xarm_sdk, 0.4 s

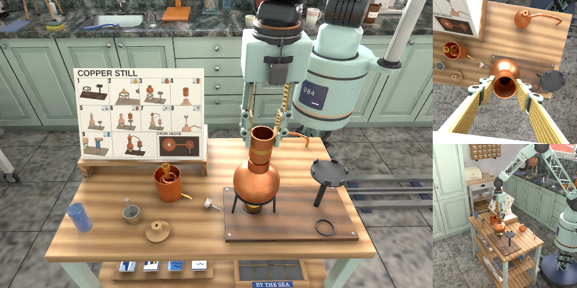R 754 183 299, 0 0 -100, -74 68 0, 57. Base. Camera 1178 471 702, -52 -55 -65, -73 69 0
arm.set_servo_cartesian([753.6, 182.5, 298.7, -180.0, 0.0, -132.6])
arm.set_gripper_position(274)
base.move(0.0, 0.0, 0.0)

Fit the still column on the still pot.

arm.set_servo_cartesian([753.1, 182.4, 287.2, -179.8, 0.3, -132.6])
arm.set_gripper_position(354)
base.move(0.0, -0.1, 0.0)
